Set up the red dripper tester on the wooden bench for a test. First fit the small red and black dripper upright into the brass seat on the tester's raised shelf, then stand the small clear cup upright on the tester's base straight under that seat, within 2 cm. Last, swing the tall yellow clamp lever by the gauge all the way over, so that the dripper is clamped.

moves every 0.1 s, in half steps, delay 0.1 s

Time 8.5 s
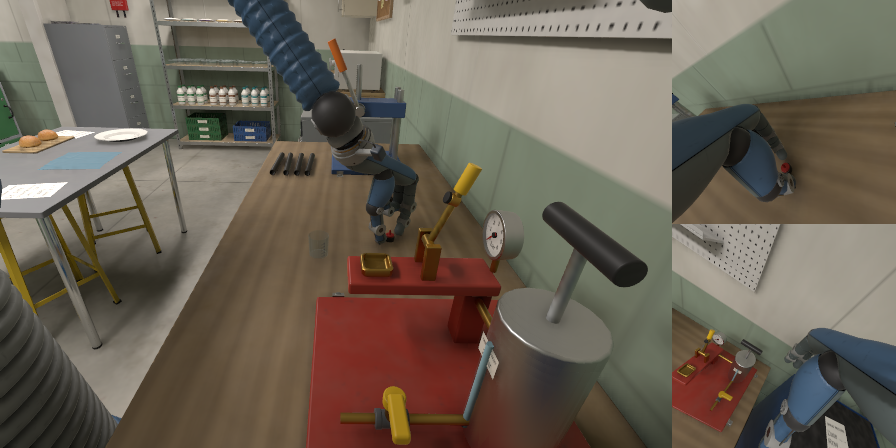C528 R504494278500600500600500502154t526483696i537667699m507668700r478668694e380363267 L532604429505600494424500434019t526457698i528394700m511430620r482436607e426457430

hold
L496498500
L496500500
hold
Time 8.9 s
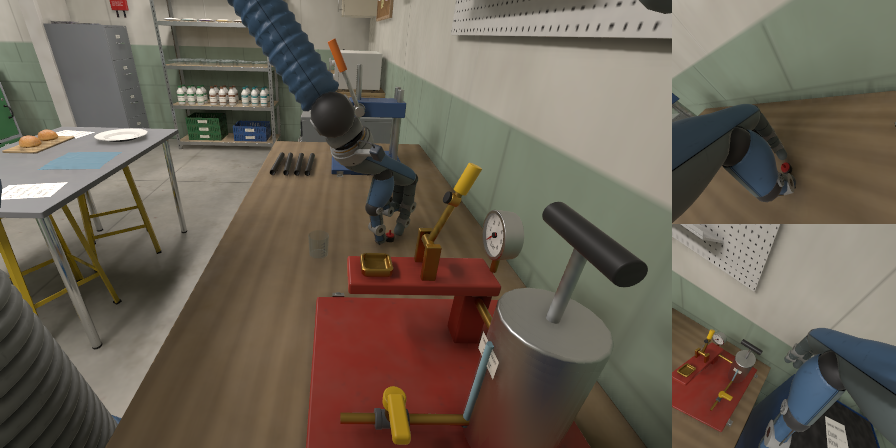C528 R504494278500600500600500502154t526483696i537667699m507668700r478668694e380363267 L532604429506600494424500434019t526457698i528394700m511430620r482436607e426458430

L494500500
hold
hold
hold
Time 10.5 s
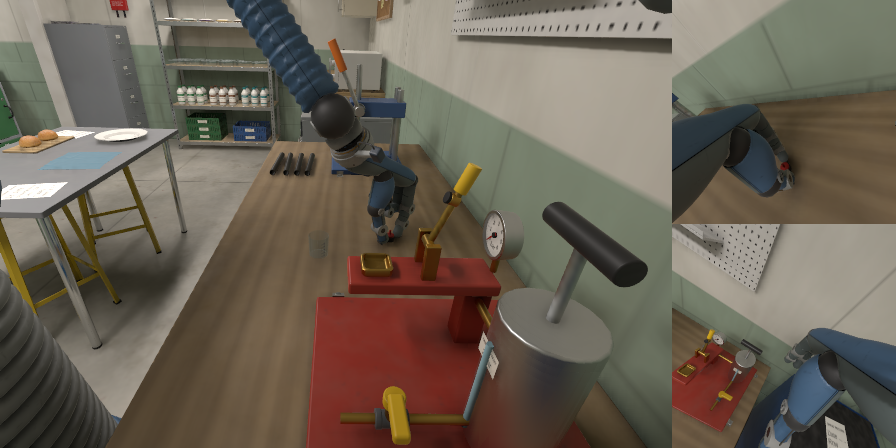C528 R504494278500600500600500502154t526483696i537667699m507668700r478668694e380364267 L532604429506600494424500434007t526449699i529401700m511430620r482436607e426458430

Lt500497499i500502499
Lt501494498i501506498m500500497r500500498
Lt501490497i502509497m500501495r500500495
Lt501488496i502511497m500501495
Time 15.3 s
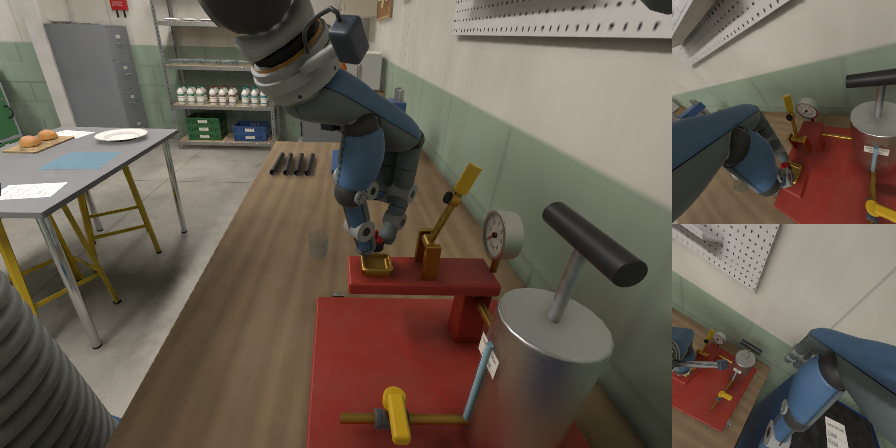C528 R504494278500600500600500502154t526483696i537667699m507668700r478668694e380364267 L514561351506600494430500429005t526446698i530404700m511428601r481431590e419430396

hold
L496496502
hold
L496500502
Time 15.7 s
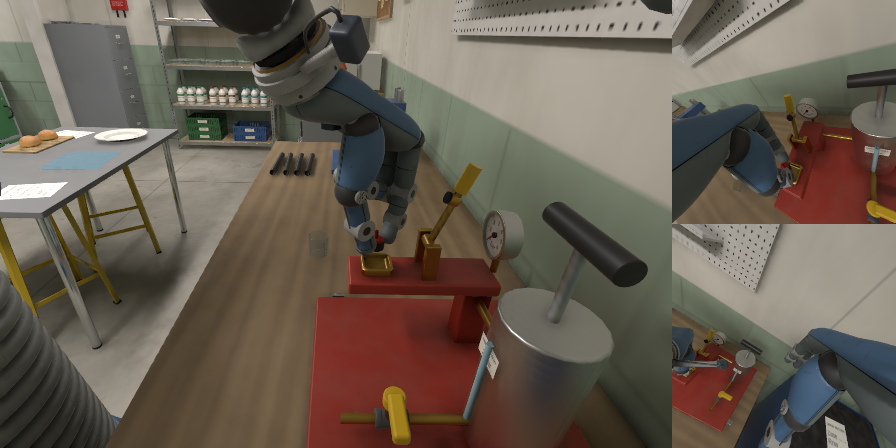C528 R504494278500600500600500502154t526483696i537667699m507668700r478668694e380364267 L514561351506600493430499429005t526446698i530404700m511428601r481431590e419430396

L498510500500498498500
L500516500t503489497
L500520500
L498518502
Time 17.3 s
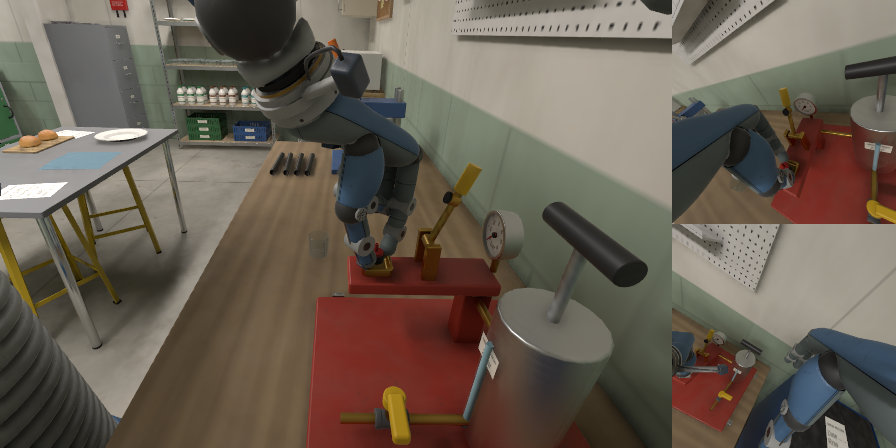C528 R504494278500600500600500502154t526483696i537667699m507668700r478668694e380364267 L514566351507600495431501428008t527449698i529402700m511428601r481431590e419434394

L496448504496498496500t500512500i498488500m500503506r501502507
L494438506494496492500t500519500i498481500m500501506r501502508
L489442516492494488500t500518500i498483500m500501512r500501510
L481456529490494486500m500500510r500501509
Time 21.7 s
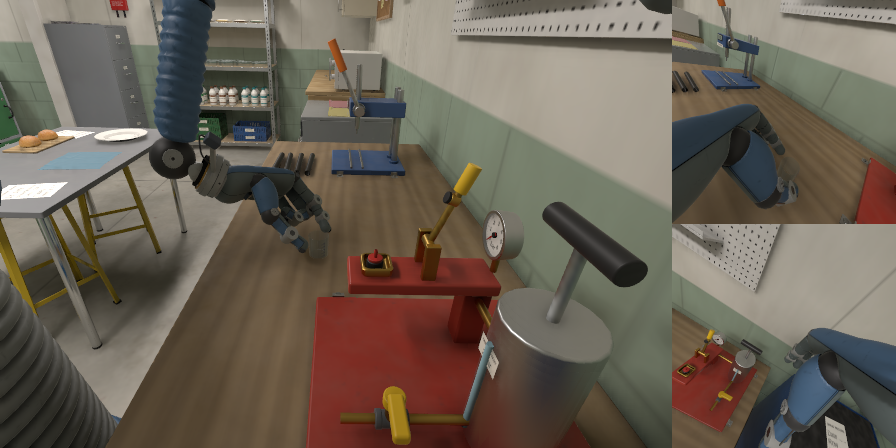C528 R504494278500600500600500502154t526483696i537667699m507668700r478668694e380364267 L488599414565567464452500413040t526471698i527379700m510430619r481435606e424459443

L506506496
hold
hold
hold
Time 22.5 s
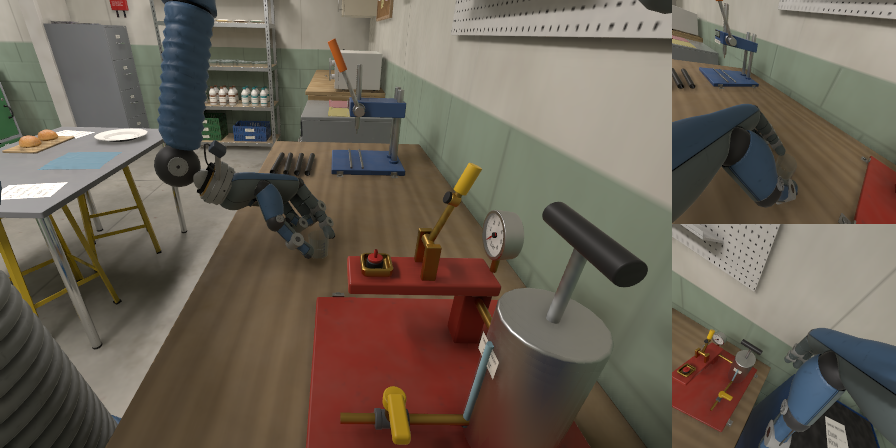C528 R504494278500600500600500502154t526483696i537667699m507668700r478668694e380364267 L489601413565567464452500412032t526464698i527383700m510430619r481435606e424460442

Lt500494500i500507500
Lt500495500i500507500
Lt500496500i500507500
Lt501501500i501507500
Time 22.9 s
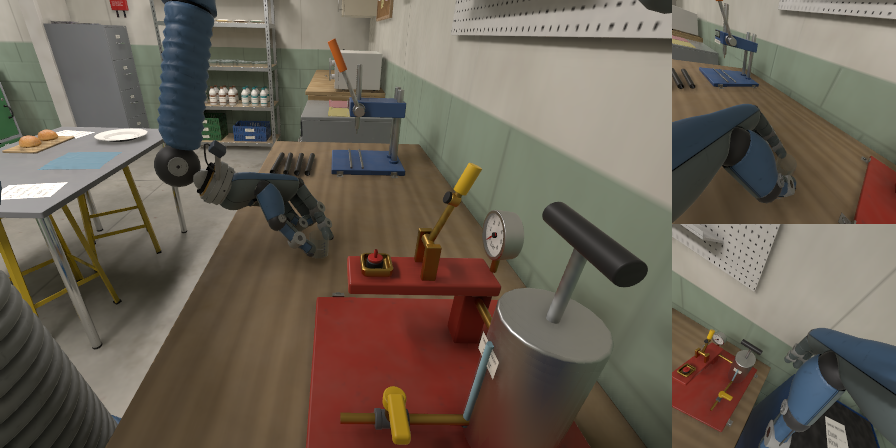C528 R504494278500600500600500502154t526483696i537667699m507668700r478668694e380364267 L489601413565567464452500412022t526458698i527390700m510430619r481435606e424460442

Lt501498500i501504499
Lt501494499i501506498m500500496r500500497
Lt501489498i501507498m500501495r500500495
Lm500501495
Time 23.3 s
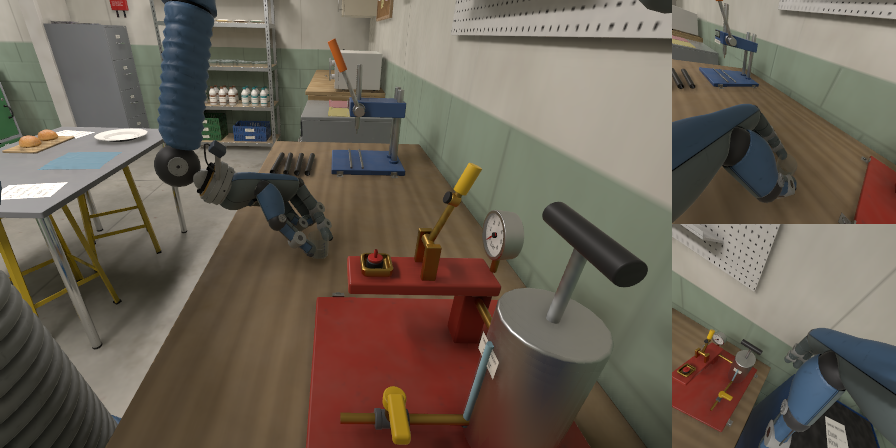C528 R504494278500600500600500502154t526483696i537667699m507668700r478668694e380364267 L489601413565567464452500412021t527459698i528393700m510430617r481435605e424460442

Lt500490498i500508499m500500495r500500495
Lm500500495r500500495
Li501509498m500500495
Lm500500495r500499496
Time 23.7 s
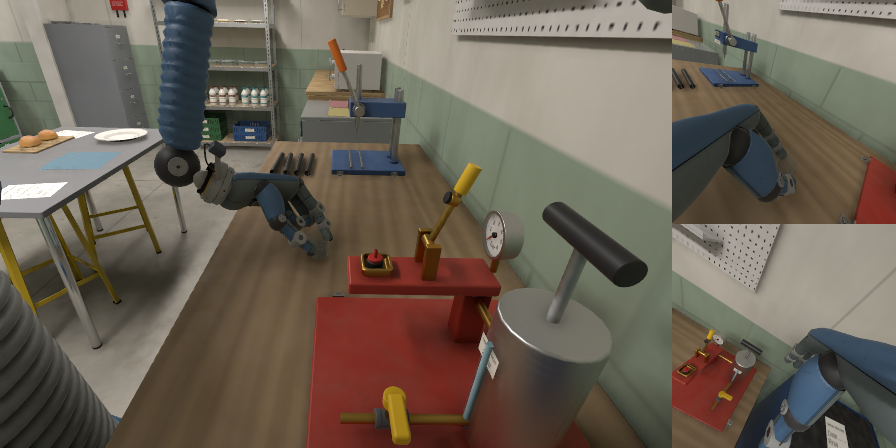C528 R504494278500600500600500502154t526483696i537667699m507668700r478668694e380364267 L489601413565567464452500412020t526458698i528393700m511431611r482435599e424460442

Lm500500495r500499496
L498490500m500500495r500499496
L498476500t501491498m500499496r500499496
L500462496
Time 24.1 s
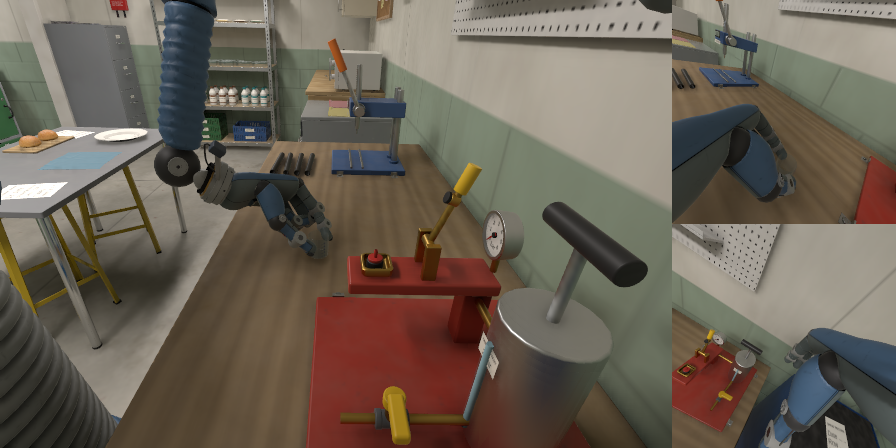C528 R504494278500600500600500502154t526483696i537667699m507668700r478668694e380364267 L489601413565567464452500412020t526458698i528393700m511431605r481434594e424460442

L502454490m500498498r500498498
L505456480
L509460470
L516470451
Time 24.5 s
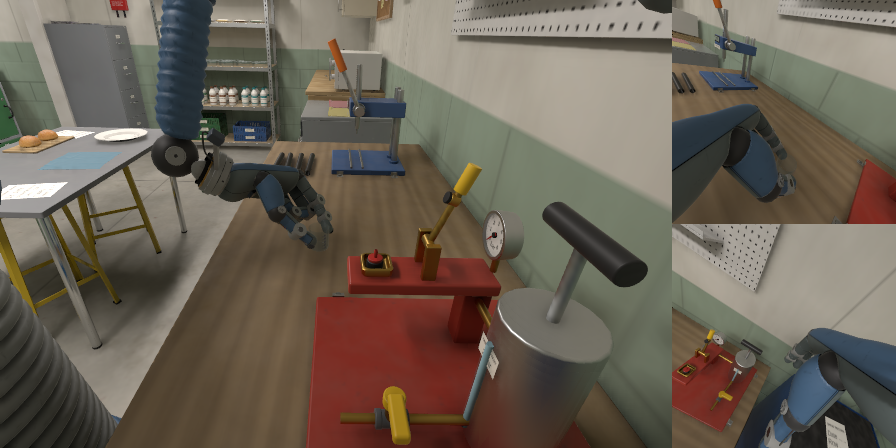C528 R504494278500600500600500502154t526483696i537667699m507668700r478668694e380364267 L490594411565567464452500412021t526458698i528393700m511428602r481432591e425453441

L526480429
L537490405
L544498385
L546502372
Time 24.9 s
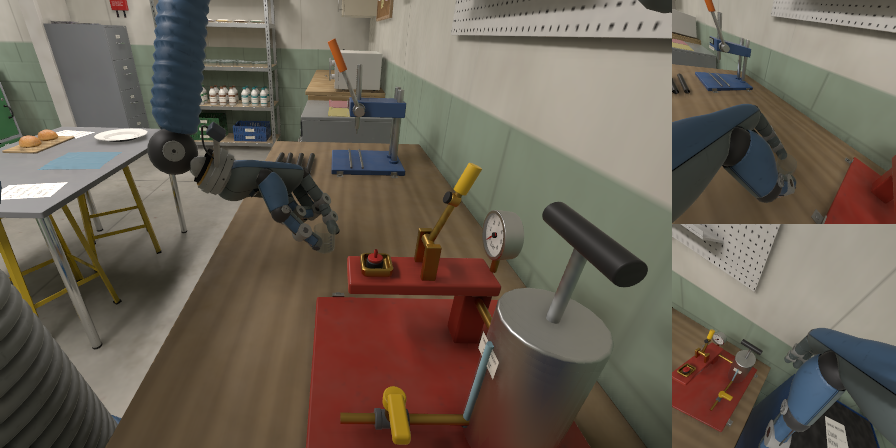C528 R504494278500600500600500502154t526483696i537667699m507668700r478668694e380364267 L495591399565567464452500413021t526458698i528393700m511428602r481432590e426453433

L548502366
L546502368500502500500
L546502368
L544504377
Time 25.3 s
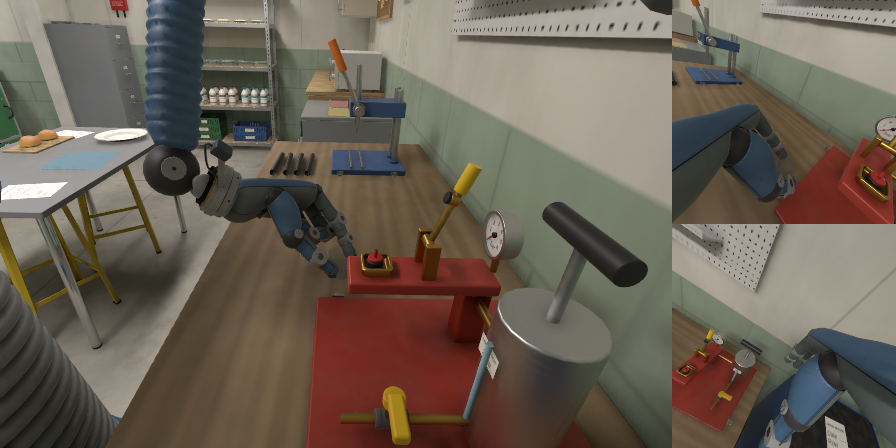C528 R504494278500600500600500502154t526483696i537667699m507668700r478668694e380364267 L503592377565567464452500412021t526458698i528393700m511428602r481432590e425458418

L541504389
L533506405
L526506425
L518510445
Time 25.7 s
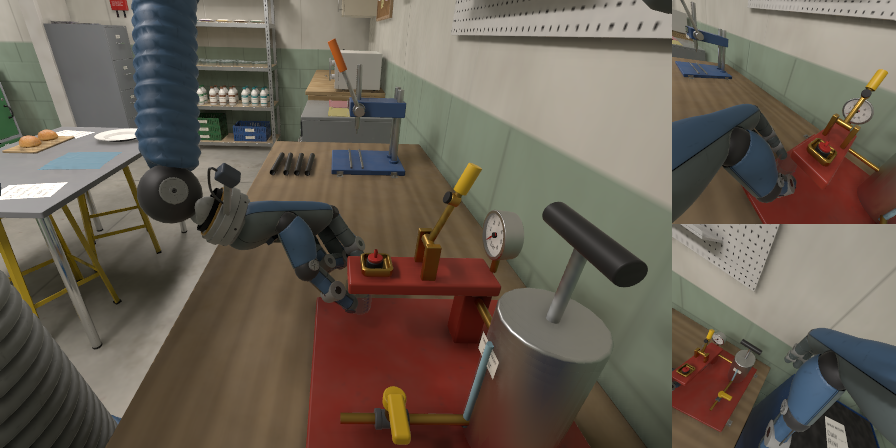C528 R504494278500600500600500502154t526483696i537667699m507668700r478668694e380364267 L510594359565567464451500413021t526458698i528393700m511428602r481432590e424464406

L513516464
L505520480
L502518492
L500512500
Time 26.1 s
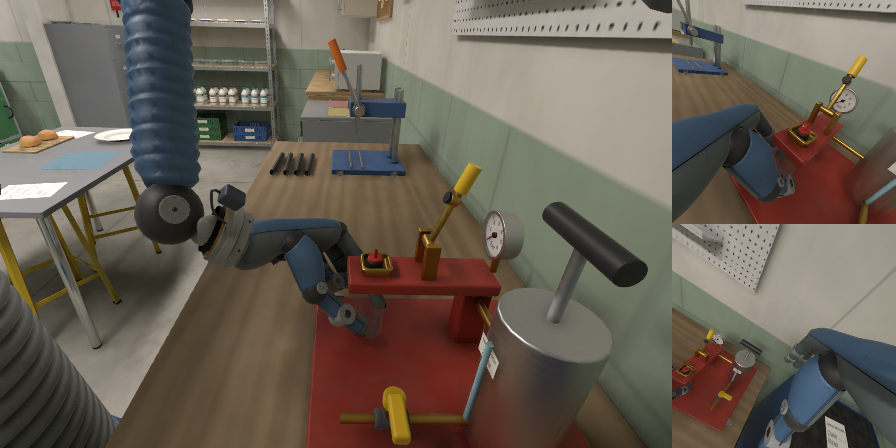C528 R504494278500600500600500502154t526483696i537667699m507668700r478668694e380364267 L513597352565567464451500413021t526458698i528393700m511428602r481432590e423469402

hold
hold
hold
L496498502t500496499i500504499
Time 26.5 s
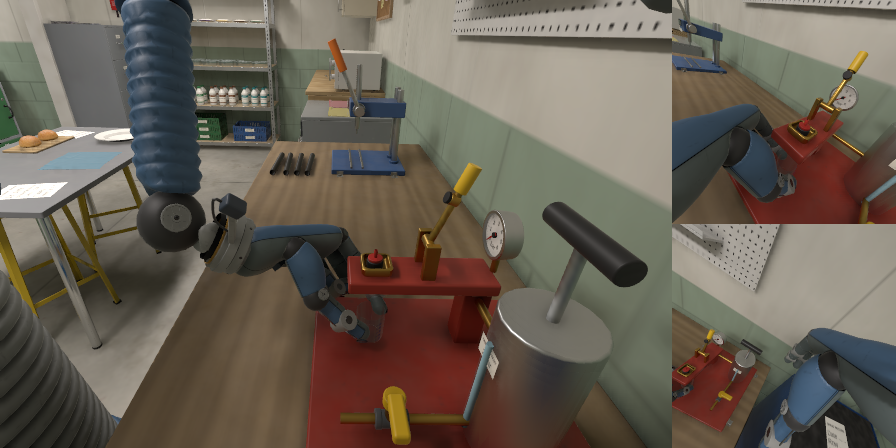C528 R504494278500600500600500502154t526483696i537667699m507668700r478668694e380364267 L513598352565567464451500413021t527458698i528393700m511428602r481432590e422470402

L496496502t499500500i500501500
Lt500502500i500499500
L496498504t500503500i500497500
L488494508t500504500i500496500
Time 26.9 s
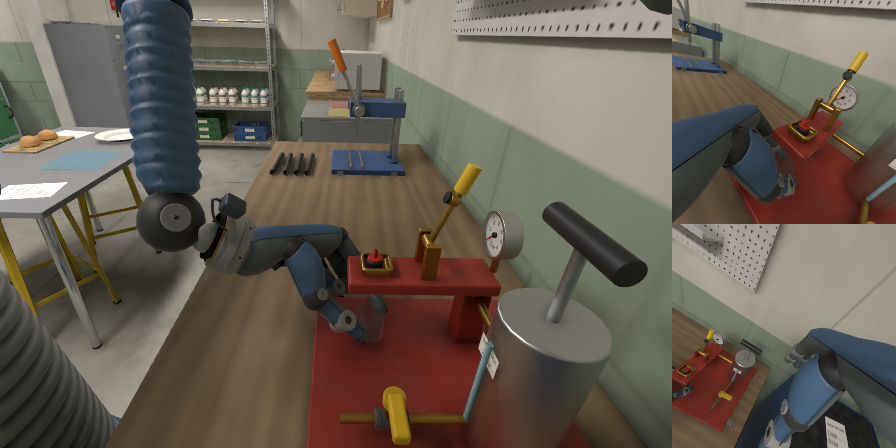C528 R504494278500600500600500502154t526483696i537667699m507668700r478668694e380364267 L513598352565567464451500413024t527460698i528392700m511428602r481432590e422469402

L476490515t500507500i499492500m500501504r500501504
L459480523t500508500i499491500m500501509r500502508
L447474532m500500509r500504510
L441474534m500500510r500502510
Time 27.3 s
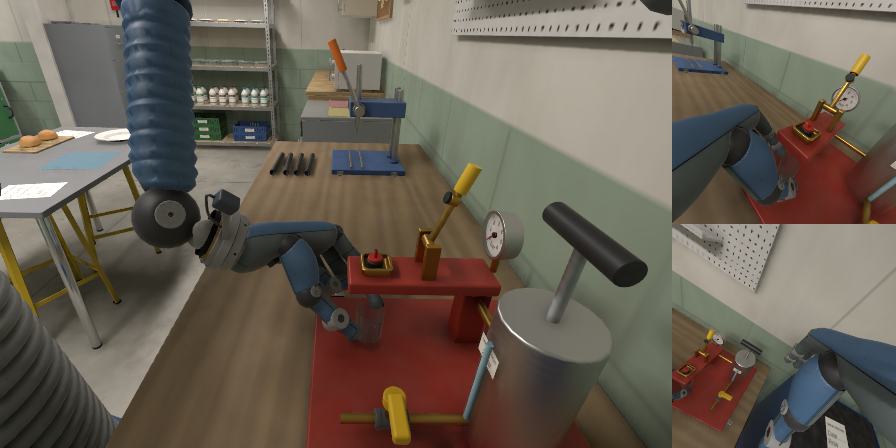C528 R504494278500600500600500502154t526483696i537667699m507668700r478668694e380364267 L509597354565567464451500413035t527467698i527383700m511430608r482434596e423466404

L445474534m500500509r500501507
L457482525t500501500m500500504r500500505
L471488517m500500503
L484492510m500500502
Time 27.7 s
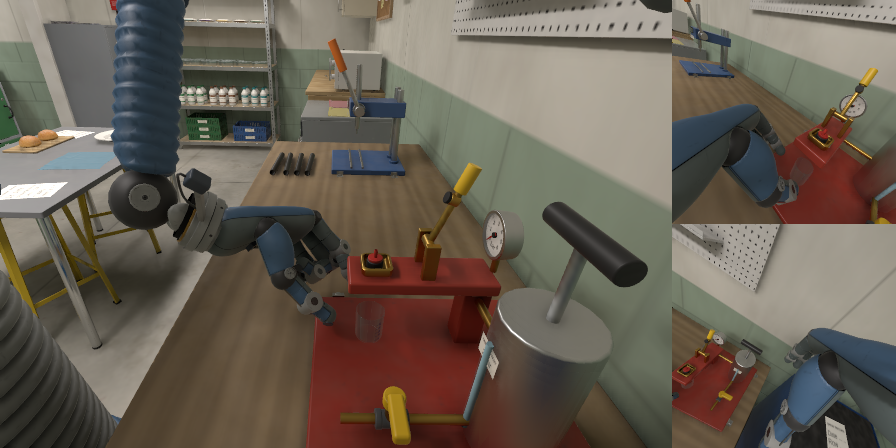C528 R504494278500600500600500502154t526483696i537667699m507668700r478668694e380364267 L500593359565567464451500413038t527469698i527381700m511430617r482436606e424461408

hold
Lm500500502
hold
hold
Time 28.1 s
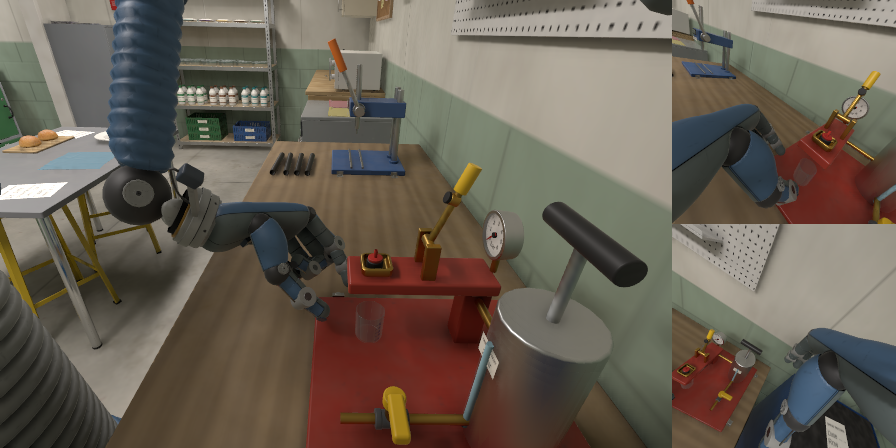C528 R504494278500600500600500502154t526483696i537667699m507668700r478668694e380364267 L499593359565567464451500413038t527469698i527381700m511430619r482436606e424461408

hold
hold
hold
L496498504
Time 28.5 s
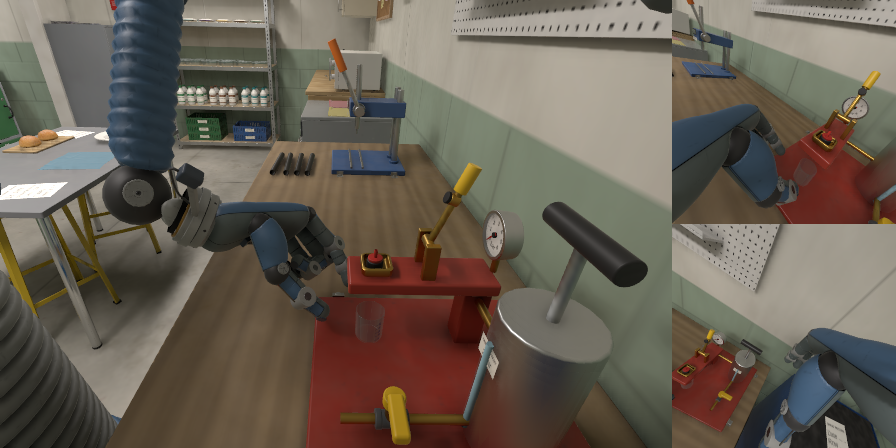C528 R504494278500600500600500502154t526483696i537667699m507668700r478668694e380364267 L499593359565567464451500413038t527469698i527381700m511430620r482436606e424461408

hold
hold
L490484500t499493500i500506500
L480468497500498502500
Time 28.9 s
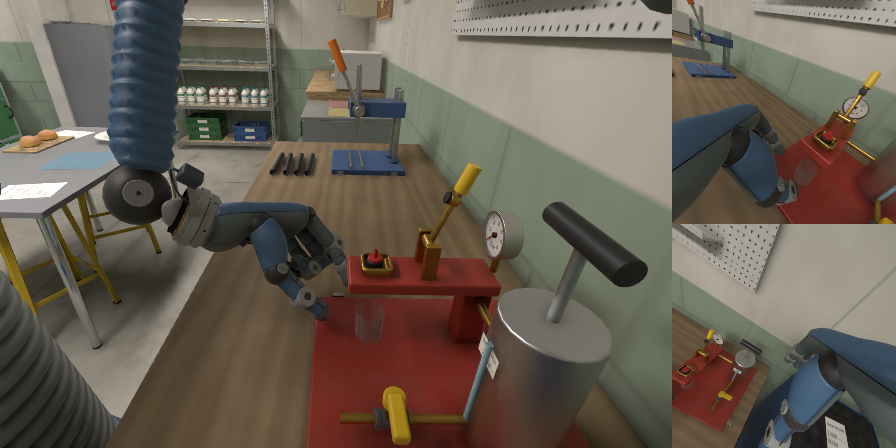C528 R504494278500600500600500502154t526483696i537667699m507668700r478668694e380364267 L499593360565567464451500413038t527469698i527381700m511430620r482436606e424461408

L468442493t500493500i500507500
L462418491502496504500t500494500i500507500
L468396491502496506500t500495500i500507500
L482376489504494506500t500495500i501507500
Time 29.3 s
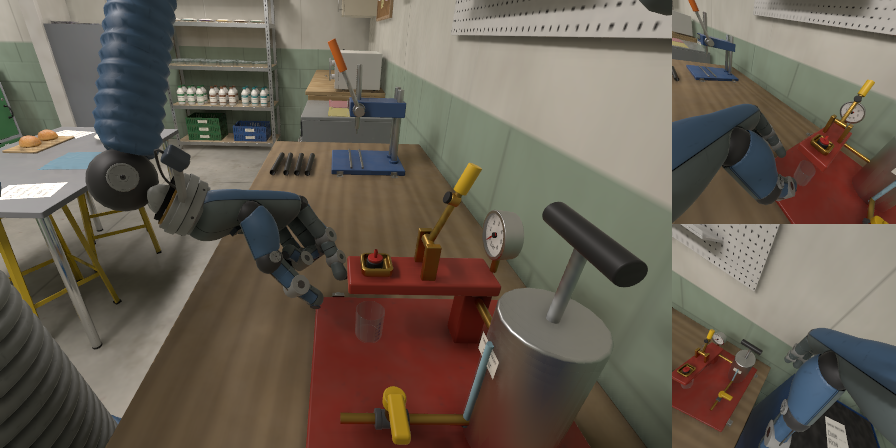C528 R504494278500600500600500502154t526483696i537667699m507668700r478668694e380364267 L494584359564568465452500412025t526460698i527389700m511430620r482436606e424450408

L512368488504494506500t500496500i501507500
L540368489504494506500t500496500i501507500
L568376492502496506500t500496500i500507500
L588382493502496506500t500496500i500507500
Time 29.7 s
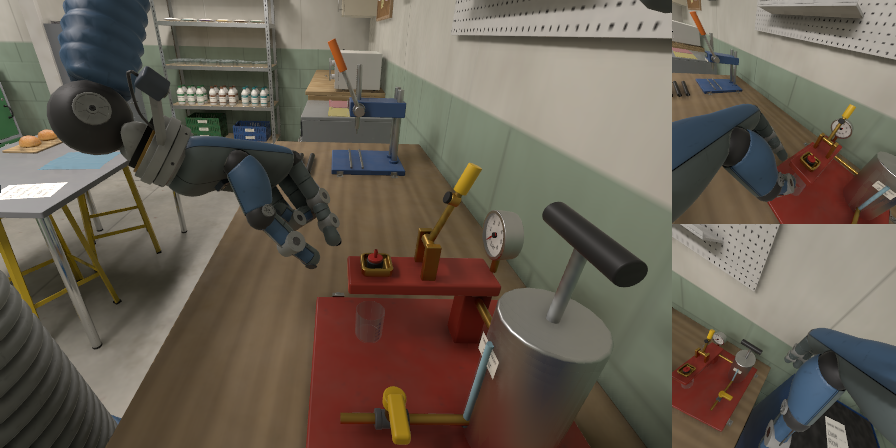C528 R504494278500600500600500502154t526483696i537667699m507668700r478668694e380364267 L496564357563571469455500411015t526455698i529398700m511430620r482436606e423432410

L598390495502496506500t500496500i501507500
L604394497t500495500i501507500
L604396497502496504500t500495500i501507500
L604398499t500495500i501507500
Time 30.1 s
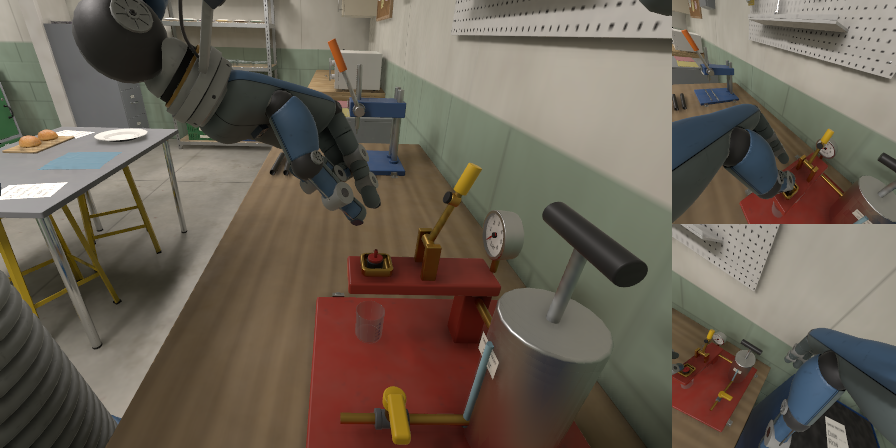C528 R504494278500600500600500502154t526483696i537667699m507668700r478668694e380364267 L512547355561574471458500409006t526450698i529407701m511430620r482436606e420423412

L604398497500496502500t500495500i501507500
L602404497502496502500t500495500i501506500
L596414495502496502500t500495500
L590430493t500495500
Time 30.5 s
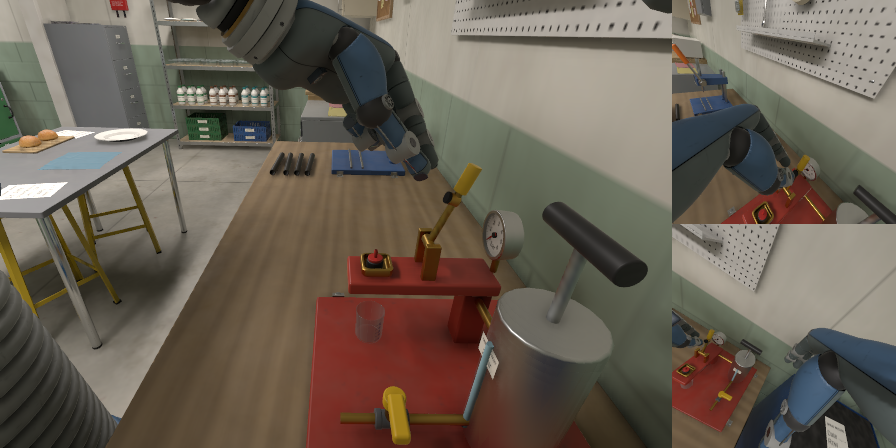C528 R504494278500600500600500502154t526483696i537667699m507668700r478668694e380364267 L530531355559576474460500408000t527444698i531414701m511430620r482436606e420420411

L584460487500498500500t500495500
L579488481t500495500
L565516478t500494500
L547534480t500496499i500504499m500500499
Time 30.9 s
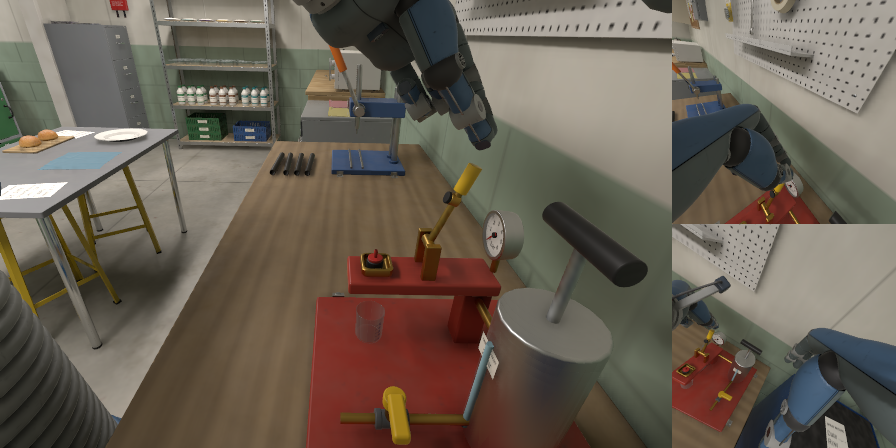C528 R504494278500600500600500502154t526483696i537667699m507668700r478668694e380364268 L544525352557578475461499408000t527439698i531415701m511430620r482436606e421427406

L520550487t500496498m500501495r500499496
L496560494t500499499i500503499m500500495
L474558501t500497499i501503499m500500497
L458546503500498496500t500496499i501503499m500500498r500500498
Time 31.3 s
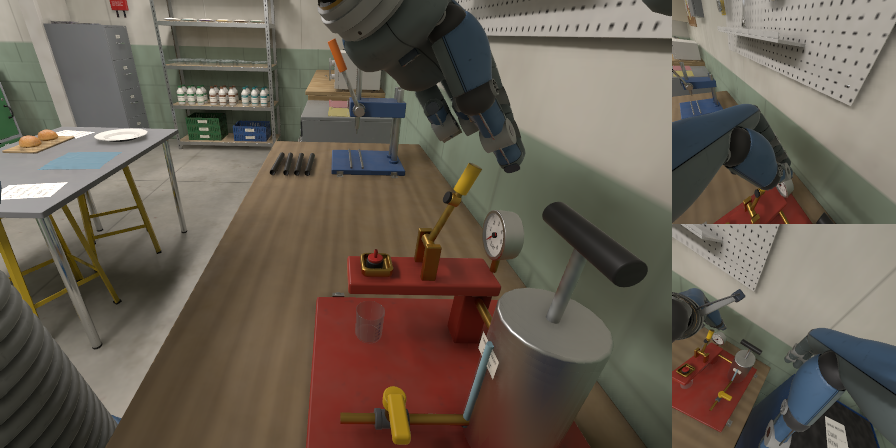C528 R504494278500600500600500502154t526483696i537667699m507668700r478668694e380363268 L549533349558578475461499408000t527438698i530416701m511430615r481435603e422435402

L444520508502494500500m500500497r500500497
L430498508502490504500m500500496r500499497
L420484507502486506500i501507498r500499497
L412484505502482510500t501488496i502516495
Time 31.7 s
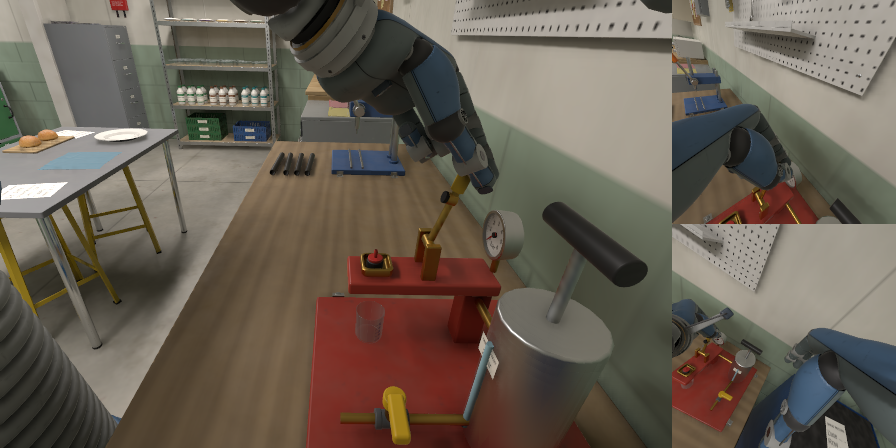C528 R504494278500600500600500502154t526483696i537667699m507668700r478668694e380363267 L542537350560577476463500407000t527437698i531415701m511430612r481435600e421433403

L408492503502480510500t502478492i504525490m500500497r500500498
L410500501504480512500t503472490i505529488m500500495r500499496
L416508501504480510500m500500495r500499496
L428512502502482510500m500500495r500499496
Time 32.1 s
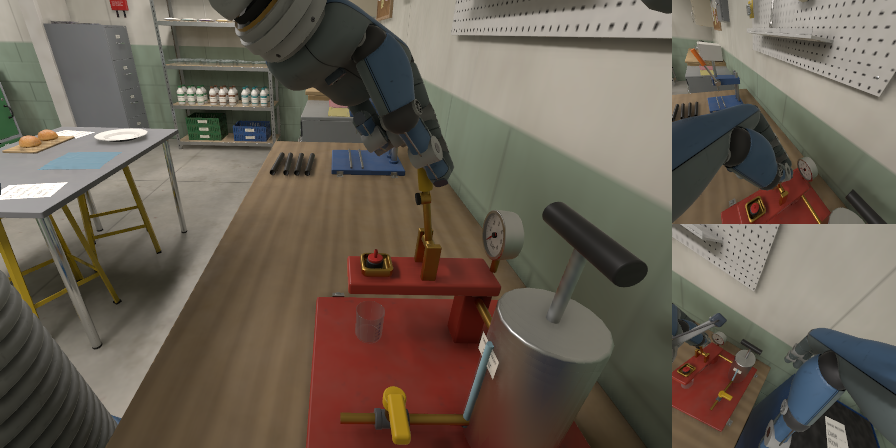C528 R504494278500600500600500502154t526483696i537667699m507668700r478668694e380364267 L526536350558580484474500404000t526437698i531420699m511430607r481433596e420427401

L440518504502484508500m500499496r500499496
L446524502502486508500m500499497r500499497
L444534502502486508500m500498498r500499498
L440542500502484508500m500499498r500499499
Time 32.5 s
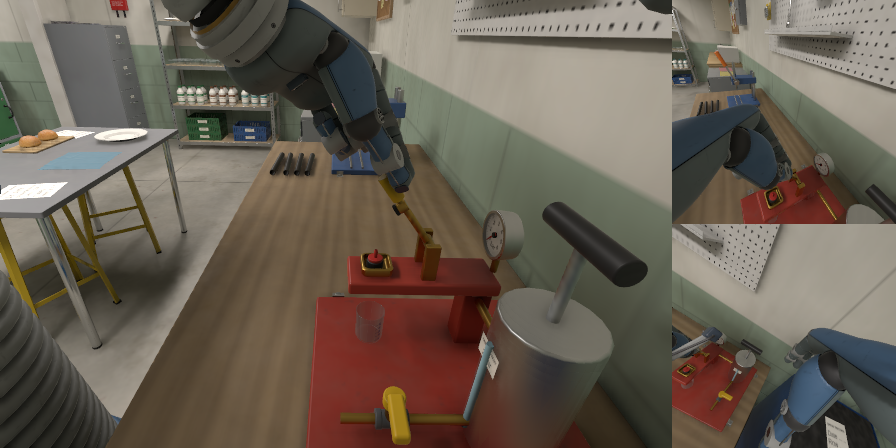C528 R504494278500600500600500502154t526483696i537667699m507668700r478668694e380364268 L517539351557582489482500402000t526437698i531419700m511429603r481432591e419427399

L442548502500482508500
L450550502500484508500
L460552501500484508500
L468552501500486508500t503479492i504521491m500499497r500499497
